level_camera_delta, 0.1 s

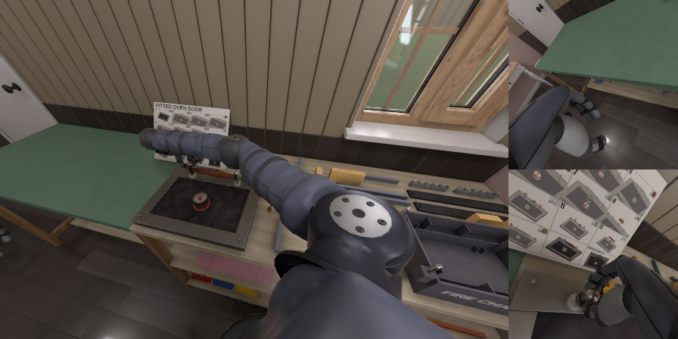R -291 496 580, 1 100 1, 57 -1 82, 18, tips 14 29 124, 24 62 125, 6 62 125, -10 43 56, -22 42 51. L -664 442 192, 0 100 0, 61 0 -79, 29, tips 15 -24 125, 24 -69 125, 6 -69 126, -10 -40 66, -21 -39 60. Base. Head -51 42. Camera 596, 0 67 74, 100 0 0

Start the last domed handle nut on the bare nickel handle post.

R499500501499500500485t507520494i498490497m500493497r500499500l500500500 L500501501500500500501t500500500m500500500r500501499l500500500 B500500500
